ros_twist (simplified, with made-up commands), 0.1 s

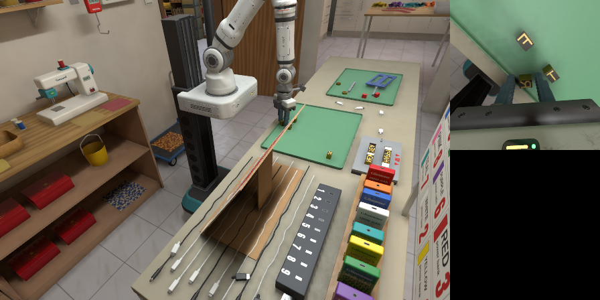R 376 28 26, 1 0 -100, 82 -57 1, 34. Base. Camera 737 -964 642, -47 65 -59, 84 53 -9

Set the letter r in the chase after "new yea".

twist: {linear: {x: 0.000, y: 0.000, z: 0.000}, angular: {x: 0.00, y: 0.01, z: -0.08}}
gripper: {position: 0.016}
cmd_vel: {linear: {x: 0.000, y: 0.000}, angular: {z: 0.00}}
